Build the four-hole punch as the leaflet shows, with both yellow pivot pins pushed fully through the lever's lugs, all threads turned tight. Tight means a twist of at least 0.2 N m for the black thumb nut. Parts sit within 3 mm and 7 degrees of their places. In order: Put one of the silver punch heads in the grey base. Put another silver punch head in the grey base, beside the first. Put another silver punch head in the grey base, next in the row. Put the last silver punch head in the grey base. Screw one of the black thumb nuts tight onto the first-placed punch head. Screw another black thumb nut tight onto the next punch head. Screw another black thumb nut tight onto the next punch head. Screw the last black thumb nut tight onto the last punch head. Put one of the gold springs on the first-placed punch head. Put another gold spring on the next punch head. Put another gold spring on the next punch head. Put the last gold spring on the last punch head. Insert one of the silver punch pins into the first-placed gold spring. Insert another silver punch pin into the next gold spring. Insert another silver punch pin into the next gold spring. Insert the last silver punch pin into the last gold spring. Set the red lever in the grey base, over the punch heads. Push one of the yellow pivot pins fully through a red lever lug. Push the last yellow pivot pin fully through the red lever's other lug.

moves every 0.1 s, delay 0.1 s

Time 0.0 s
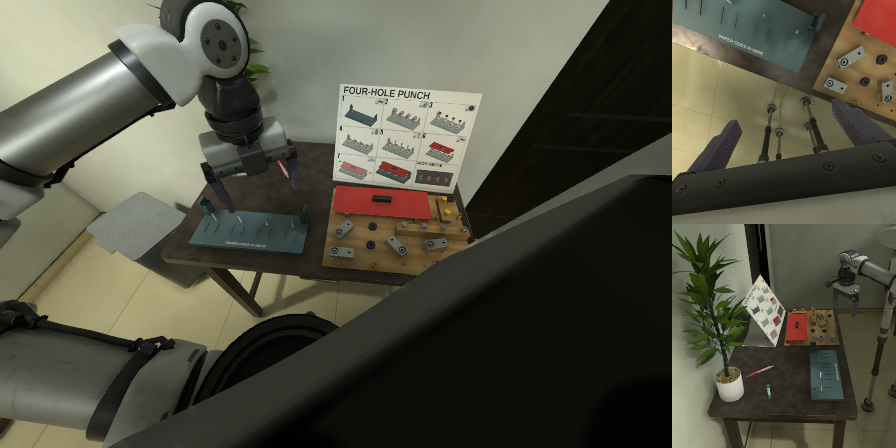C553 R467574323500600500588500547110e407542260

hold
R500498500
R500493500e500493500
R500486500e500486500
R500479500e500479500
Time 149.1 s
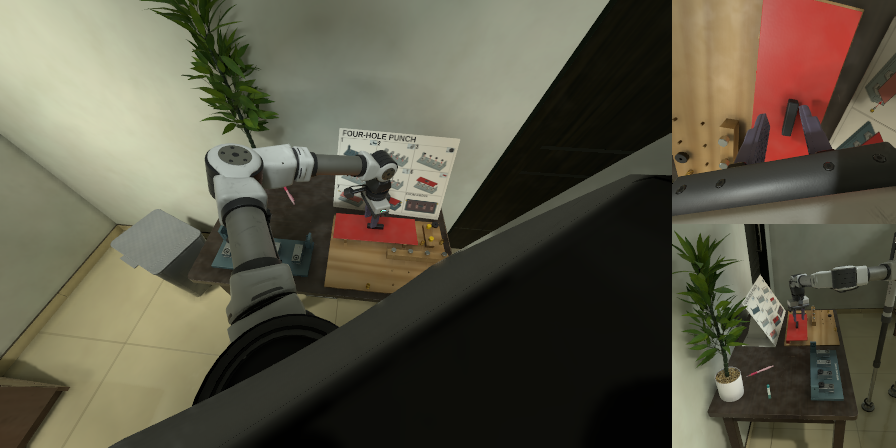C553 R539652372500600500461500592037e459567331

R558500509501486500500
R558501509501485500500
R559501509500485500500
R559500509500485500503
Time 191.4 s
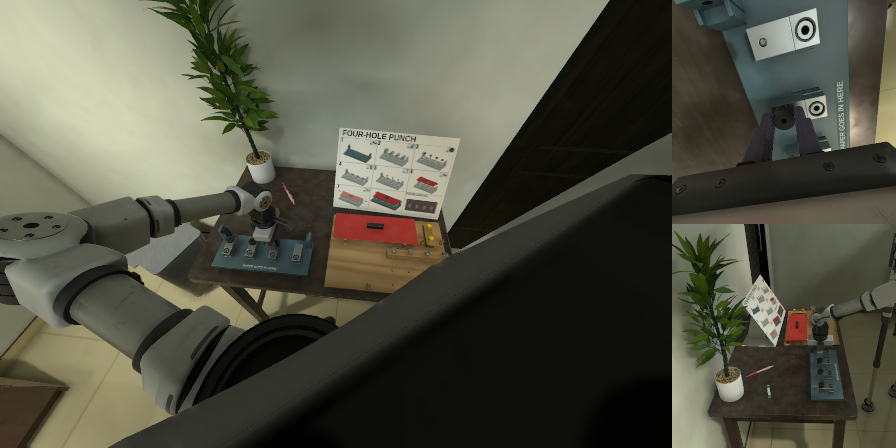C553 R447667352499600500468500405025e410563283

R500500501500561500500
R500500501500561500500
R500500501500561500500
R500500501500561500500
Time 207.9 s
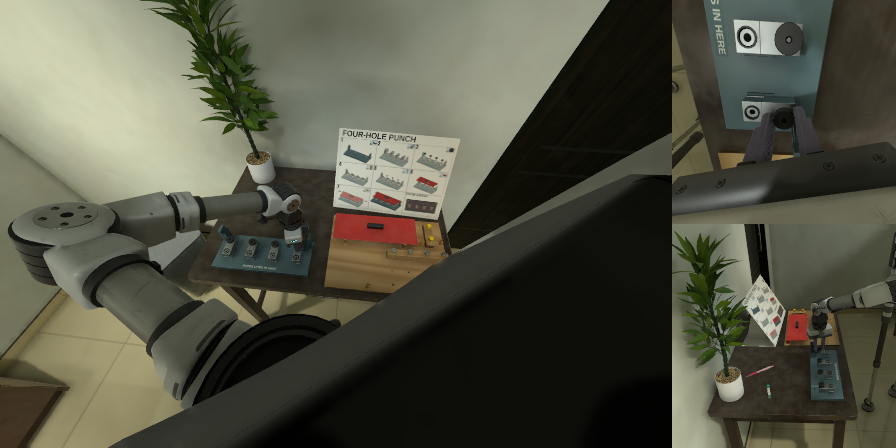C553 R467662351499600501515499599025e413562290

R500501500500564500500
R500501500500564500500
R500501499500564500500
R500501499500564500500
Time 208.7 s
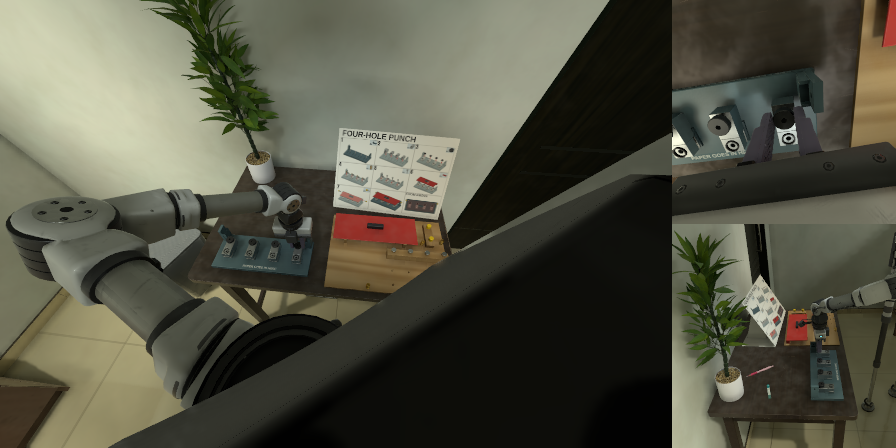C553 R467662351499600501596501472025e414560291

R500501499500527500500
hold
hold
hold
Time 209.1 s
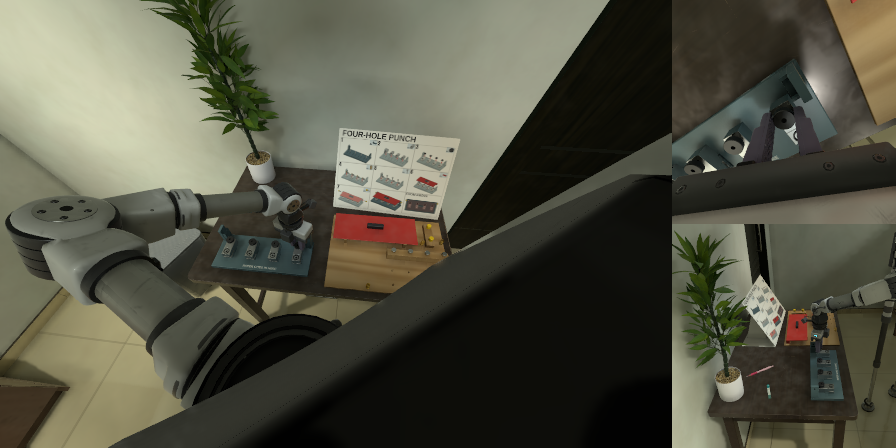C553 R467662351499600501590501456025e414560291

R500500500500500500500
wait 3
R500500500500500500510
R500500500500500500506
hold
hold
R500498500500494500500
R500492499500479500500
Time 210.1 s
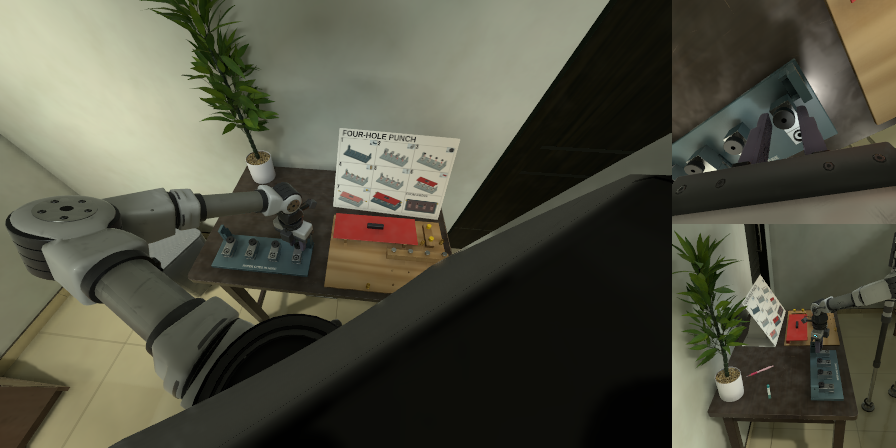C553 R467662351499600501590501457031e414560291

R499490499500464500500
R499493499500452500500
R500498500500445500500
R501500501500442500500
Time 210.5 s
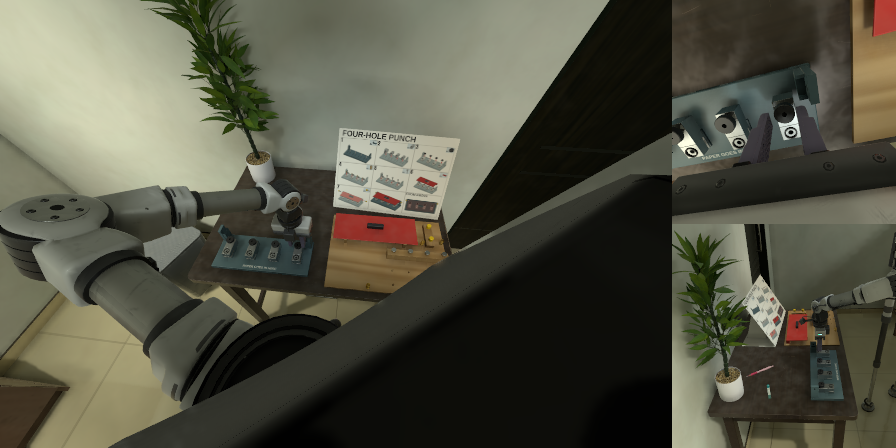C553 R466663350499600501600501509031e413562290

R500500501500441500500
R500500500500441499500
R500500500500441499500
R500500500500442500500
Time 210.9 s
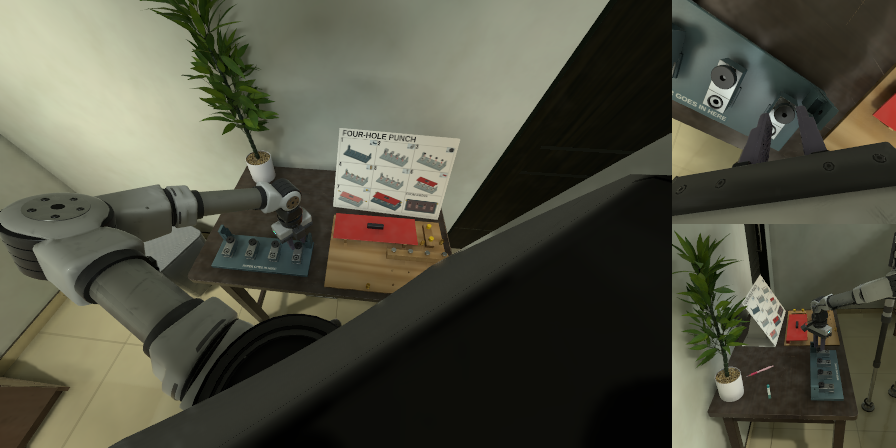C553 R467659350500600501553499585031e414558290

R500500500500442500500
R500500500500441500500
R500500500500441500500
R500500500500441500500
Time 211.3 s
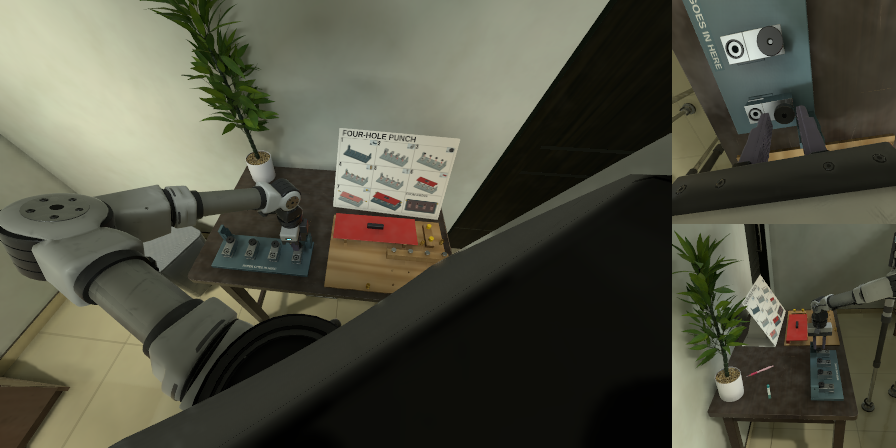C553 R467659350499600501473499596031e414558290

R500500500500442500500
R500500500500442500500
R500500500500441500500
R500500500500441500500
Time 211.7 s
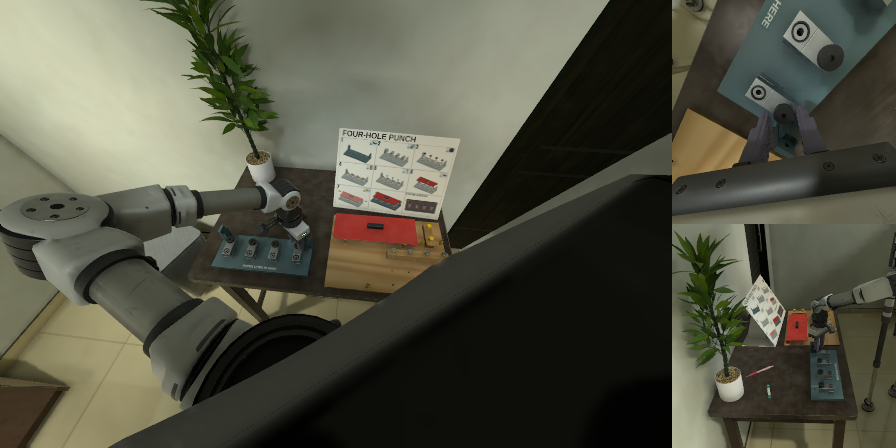C553 R467659350499600501411499546031e414558290

R500500500500441500500
R500500500500441500500
R500500500500441500500
R500500500500442500500
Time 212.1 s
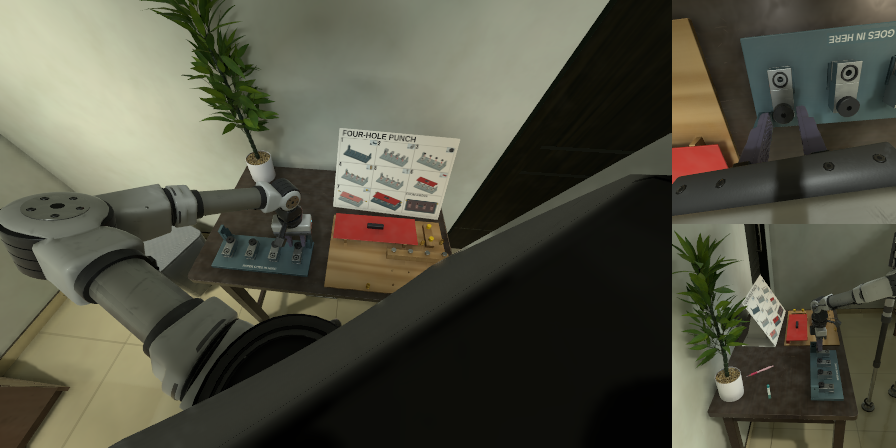C553 R467659351500600501403500476031e414558290

R500500499500442500500
R500500499500441500500
R500500500500441500500
R500500500500442500500
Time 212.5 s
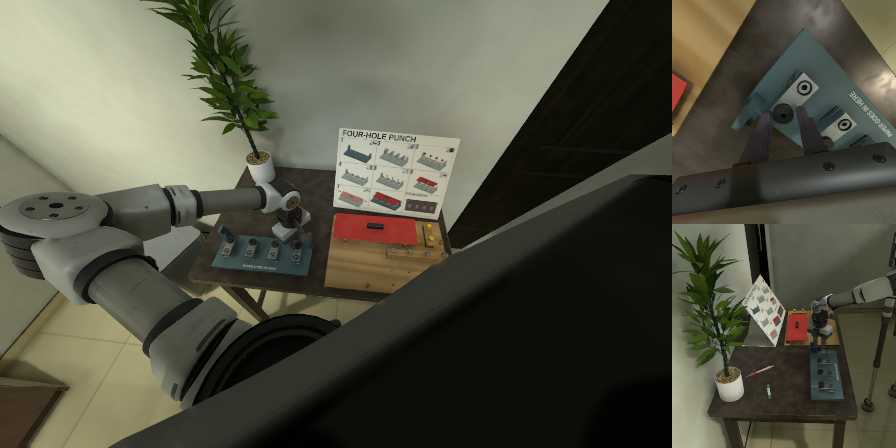C553 R467659350500600501452501412031e414557290

R500503500500445500500e499504500
R500508500500451500500
R500511500500462500486
R500508500500480500500
